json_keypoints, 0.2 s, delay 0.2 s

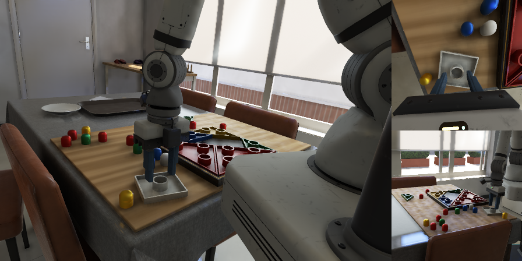R 286 292 52, 0 -1 -100, 36 -93 1, 48. Camera -200 398 321, 89 -33 -32, -32 -94 9
{"arm": {"points": [285.4, 292.3, 172.4, 273.3, 323.1, 52.3, 297.7, 260.1, 52.6]}}

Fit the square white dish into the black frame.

{"arm": {"points": [285.1, 292.0, 155.1, 273.1, 323.0, 35.0, 297.5, 260.0, 35.3]}}
